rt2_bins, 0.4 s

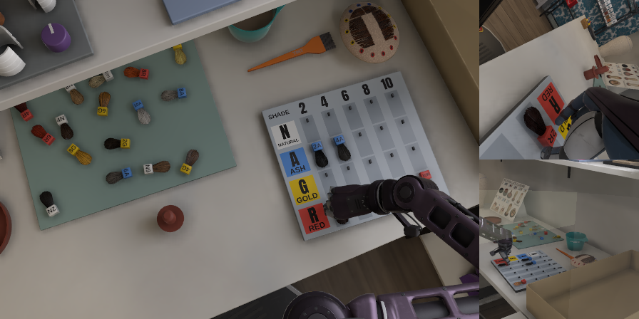R 214 -366 37, 32 -6 -95, 22 98 1, 19, tips 12 17 104, 13 62 106, 5 36 56, -8 34 50, -18 35 45. Base. Camera 177 -104 1130, 20 -12 -97, -52 -85 0

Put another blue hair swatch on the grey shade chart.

0 155 133 164 129 147 118 195 128 128 128 128 128 128 128 127 131 128 128 129 128 128 130 128 128 128
